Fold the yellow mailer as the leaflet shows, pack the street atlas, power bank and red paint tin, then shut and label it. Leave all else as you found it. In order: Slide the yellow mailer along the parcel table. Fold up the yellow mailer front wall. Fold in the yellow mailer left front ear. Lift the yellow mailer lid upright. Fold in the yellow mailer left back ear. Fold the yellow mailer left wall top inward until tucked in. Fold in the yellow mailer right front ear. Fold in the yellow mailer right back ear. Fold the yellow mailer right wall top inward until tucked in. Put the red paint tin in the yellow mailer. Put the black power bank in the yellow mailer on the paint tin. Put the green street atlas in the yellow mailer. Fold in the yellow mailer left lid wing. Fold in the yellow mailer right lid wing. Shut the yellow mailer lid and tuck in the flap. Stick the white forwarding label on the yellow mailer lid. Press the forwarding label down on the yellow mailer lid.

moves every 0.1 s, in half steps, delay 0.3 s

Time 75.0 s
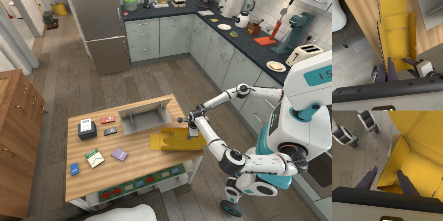C550 R572787420506598480405500470070e634694453 L546747390499600507497493600003e573668316

R502502483494520497500e501492506
hold
R499502498
hold
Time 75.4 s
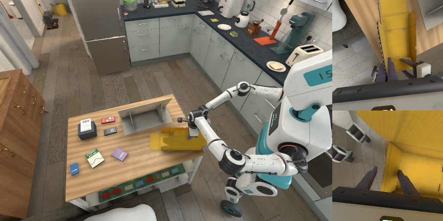C550 R572787414501596473400499495070e635693458 L546747390499600507497493600003e573668316

R498504501500498500460
R498504501500500500460
R498502501499500498460
R500502500499500498460
R500504500500500500460
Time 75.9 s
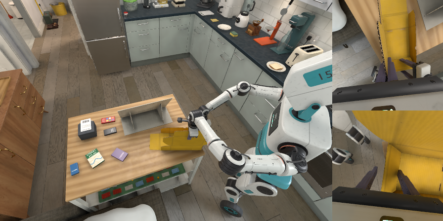C550 R572787413501596473400499496070e635692457 L546747390499600507497493600003e573668316

hold
hold
hold
hold
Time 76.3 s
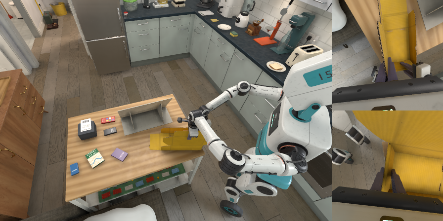C550 R573787413500596472400499496023e635692458 L546747390499600507497493600003e573668316

R499504503
R501504502
R504504503
R505504502
R505504502
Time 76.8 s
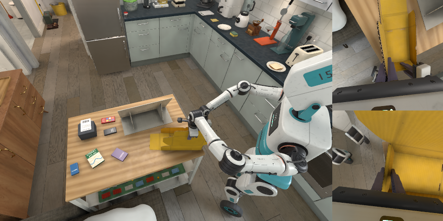C550 R573787413499596472400498496022e636691459 L546747390499600507497493600003e573668316

R505506502
hold
hold
hold
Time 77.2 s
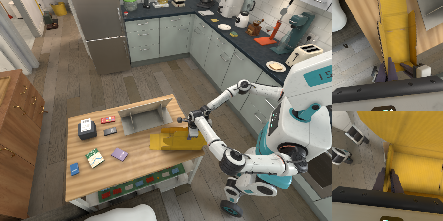C550 R574787413499596472400498496016e636691460 L546747390499600507497493600003e573668316

hold
hold
R496508502499500498497
hold
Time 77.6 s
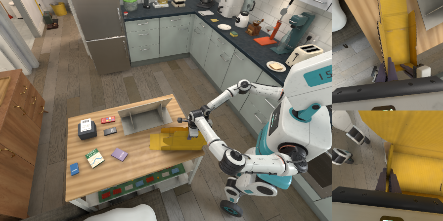C550 R575787413500596472400499496009e636691460 L546747390499600507497493600003e573668316

R496514502500500500500
R497520499
R497528499
R497534499
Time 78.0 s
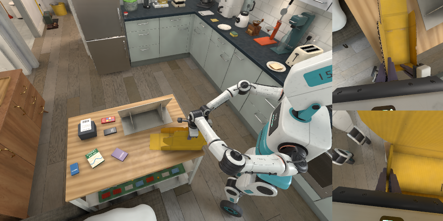C550 R575787413501596472400500496009e636691459 L546747390499600507497493600003e573668316

R497538499
R496540497
R497534499
hold
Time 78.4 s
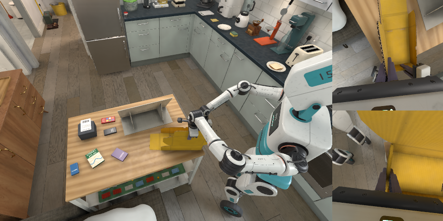C550 R575788413501596472400500496009e636692459 L546747390499600507497493600003e573668316

hold
hold
R497510499500500500517
R496496500
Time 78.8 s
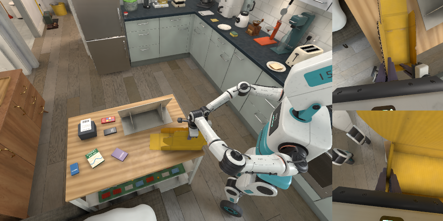C550 R575790413501596472400500496009e636693458 L546747390499600507497493600003e573668316

R496494500
hold
hold
hold
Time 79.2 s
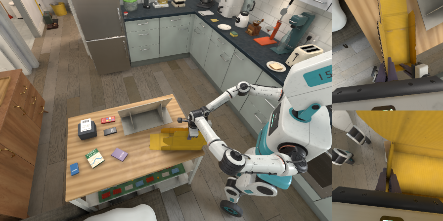C550 R575790413502596472400500496009e636693458 L546747390499600507497493600003e574668316

R498502501
R498494501
R497460504503500501500
R499426503506498499500
R505424502507496492500
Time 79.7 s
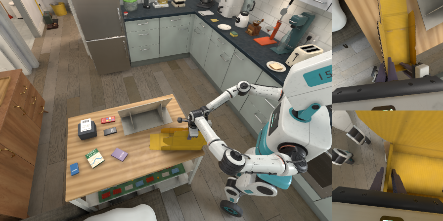C550 R574789413501596472400500496026e636692459 L546747390499600507497493600003e573668316

R512444501508496485500
R512472501508496485500
R508492502504498486500
R505502502502498487500
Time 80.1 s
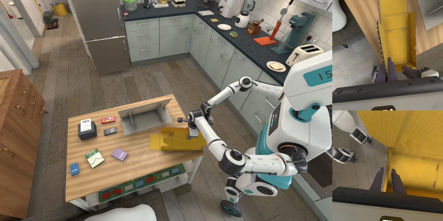C550 R575776413503597476400502495026e636683460 L546747390499600507497493600003e573668316

R501504502501498490500
R500512500501498490500
R501518502501498486500
R500524500
